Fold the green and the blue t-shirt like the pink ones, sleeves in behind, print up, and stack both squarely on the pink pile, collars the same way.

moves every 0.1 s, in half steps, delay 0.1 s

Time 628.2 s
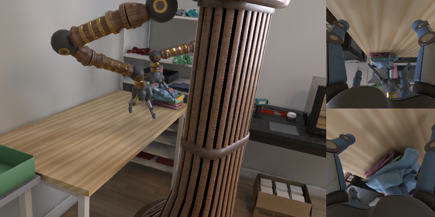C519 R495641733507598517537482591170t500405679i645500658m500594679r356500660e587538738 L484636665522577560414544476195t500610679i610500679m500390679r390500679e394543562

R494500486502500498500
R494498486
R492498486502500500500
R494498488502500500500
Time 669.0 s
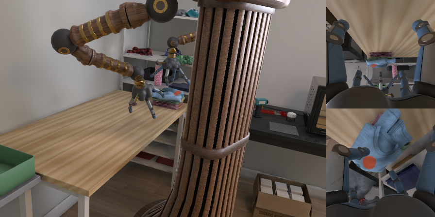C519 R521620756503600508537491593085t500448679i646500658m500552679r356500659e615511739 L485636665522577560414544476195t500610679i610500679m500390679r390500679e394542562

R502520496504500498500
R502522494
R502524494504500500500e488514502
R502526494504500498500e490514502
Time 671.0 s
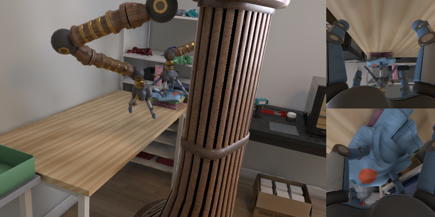C519 R519640757507599516539483590085t500448679i646500658m500552679r356500659e607523739 L484636665522577560414544476195t500610679i610500679m500390679r390500679e394542562

R490498504502504500500
R490500504502504500500
R490498504500504500500
R490498502
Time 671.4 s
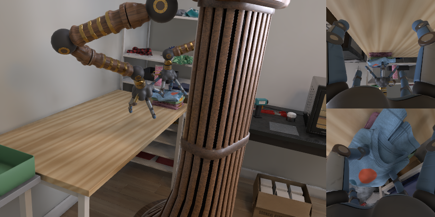C519 R517640758508598516542482589085t500448679i646500658m500552679r356500659e605524740 L485636665522577560414544476195t500610679i610500679m500390679r390500679e394542562

R492498502500502500500
R494498502
hold
hold
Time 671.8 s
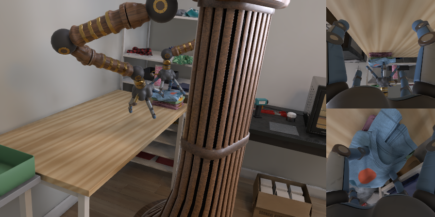C519 R515640759508599515544483588085t500448679i646500658m500552679r356500659e603524740 L484636665522577560414544476195t500610679i610500679m500390679r390500679e394542562

hold
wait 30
R496498498500502500500
R494498500
R494496502
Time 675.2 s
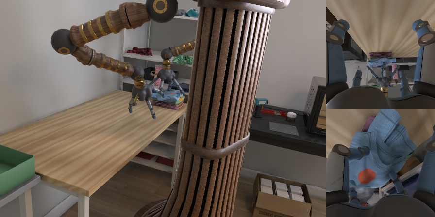C519 R515640759508599515544483588085t500448679i646500658m500552679r356500659e603525740 L485636665522577560414544476195t500610679i610500679m500390679r390500679e394542562

R494496504502502500500
R494498504
R494498502500502500500
R494496502
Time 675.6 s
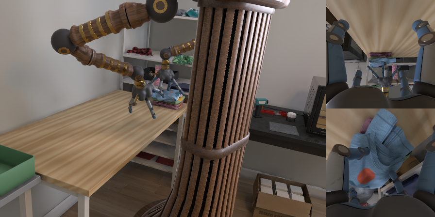C519 R513640761508598515545483587085t500448679i646500658m500552679r356500659e602525740 L484636665522577560414544476195t500610679i610500679m500390679r390500679e394542562

R494496504500502500500e486498504
R494498502e486498504
R492498502502502500500e486502502
R494498502e488502502
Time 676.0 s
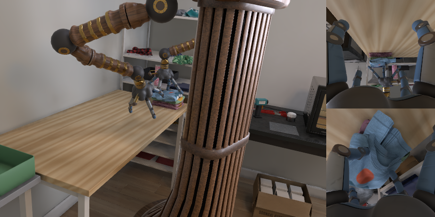C519 R512640762508599515546483587085t500448679i646500658m500552679r356500659e600525741 L485636665522577560414544476195t500610679i610500679m500390679r390500679e394542562

R496496502500502500500
R498490500
R500484498500498502500
R502480498498498502500
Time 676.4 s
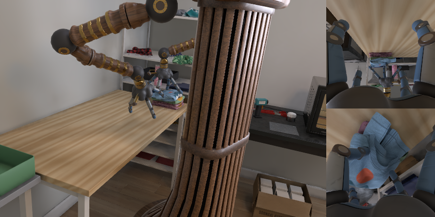C519 R511639762508599515547483587085t500448679i646500658m500552679r356500659e599524741 L484636665522577560414544476195t500610679i610500679m500390679r390500679e394542562

R500476498
R498474496498498500500
R500476496
R500476498498498502500
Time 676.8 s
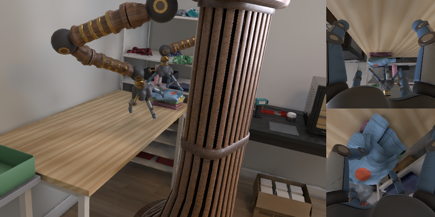C519 R511634762507599514546484587085t500448679i646500658m500552679r356500659e601522741 L485636665522577560414544476195t500610679i610500679m500390679r390500679e394542562

R500476498498498502500e498484504
R500478498
R500482496500498500500t500498500m500503500
R502484496498498500500t500492500m500508500
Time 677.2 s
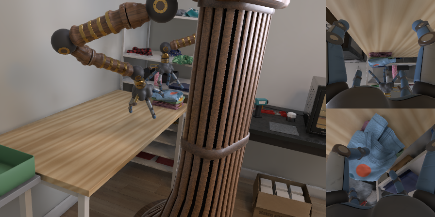C519 R511629762506599513545486588085t500448679i646500658m500552679r356500659e602519742 L485636665522577560414544476195t500610679i610500679m500390679r390500679e394542562

R504486498498498502500t500487500m500514500
R504488500498498502500t500483500m500517500
R504486498498496500500t500482500m500519500
R504484498498496500500t500482500m500519500
